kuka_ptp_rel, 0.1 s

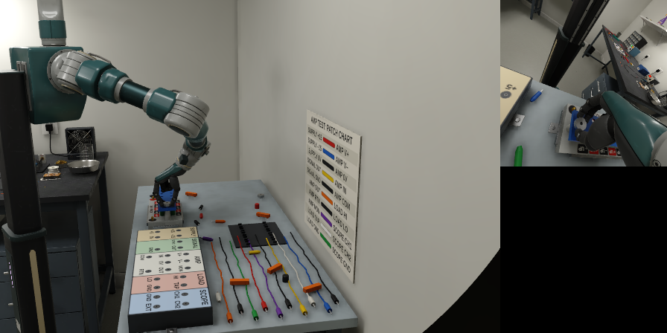R joints 60 58 -96 107 104 -63 -95, 324 -152 88, -1 -1 -100, -69 73 0, 16, tips 14 31 124, 25 63 125, 6 62 125, -10 40 61, -21 39 55. Torso joints 889. Base. Camera -447 -1554 627, 61 75 -26, 78 -63 -1

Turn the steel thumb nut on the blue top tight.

PTP_REL {A1 -1.30, A2 2.88, A3 -0.21, A4 2.45, A5 -2.48, A6 7.41, A7 9.40}
GRIP(1.4)
SET_ring({ring_x 0.1, ring_y 0.4, ring_z -1.4})
SET_little({little_x -0.1, little_y 0.5, little_z -1.0})
